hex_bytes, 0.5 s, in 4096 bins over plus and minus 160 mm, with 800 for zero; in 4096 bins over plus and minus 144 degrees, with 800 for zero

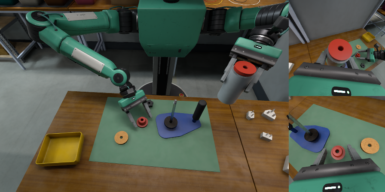R -25 590 332, 41 72 -57, -81 0 -58, 70. L 256 332 303, -50 57 -65, -79 -1 61, 58. Base. Camera 621, -2 79 62, 100 3 0

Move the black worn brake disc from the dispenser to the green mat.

A4859671E8008008004498018057FD80080080087D800800800
